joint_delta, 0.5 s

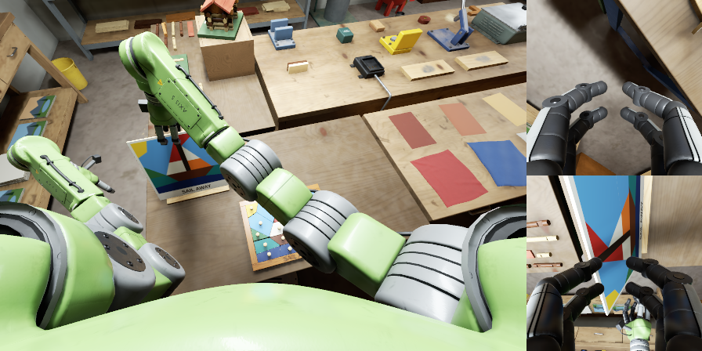R joints -47 53 23 41 138 134 -10, 502 293 297, 4 22 -98, -98 -16 -8, 28, tips 18 -22 146, 18 22 146, -18 22 146, -18 -22 146. L joints 53 7 55 41 46 -128 54, 382 591 110, 0 0 -100, -49 -87 0, 17, tips 18 17 146, 18 -16 146, -18 -16 146, -18 16 146. Torso joints 819. Base. Head 0 62. Camera 97 5 787, 47 0 -88, 0 -100 0

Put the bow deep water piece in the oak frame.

R519609400438594387498501t500500500i500500500m500500500r500500500 L501500501499501499500501t500500500i500500500m500501500r500500500 B500500500 E501499
